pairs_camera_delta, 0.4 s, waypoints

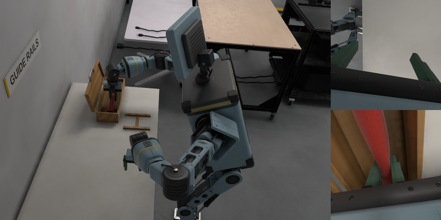R -333 -72 2077, -9 78 63, 100 7 5, 19. L -125 276 1527, -7 69 72, -100 -9 -1, 110. Base. Camera 1331, 8 -77 -63

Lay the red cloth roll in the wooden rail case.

R: position x=+5 y=+11 z=+8 rotation rx=+0.4 ry=+3.9 rz=-4.6 grip=-10 | L: position x=+0 y=+0 z=+0 | base forward=+0 left=+0 turn_left=+0.0
